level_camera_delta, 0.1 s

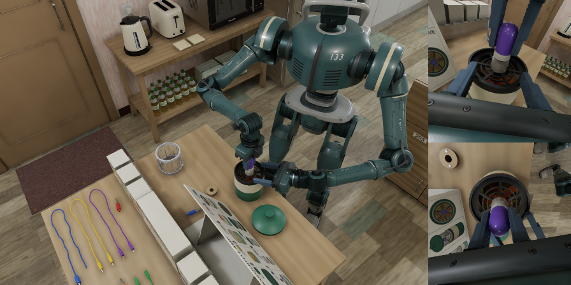R 71 973 784, 0 100 0, 67 0 74, 28. L 112 1006 765, -88 25 42, 43 0 90, 71. Base. Camera 1944, -5 73 68, 100 6 0

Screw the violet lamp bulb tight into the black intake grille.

R500500500500500500514 L501506500500500498501
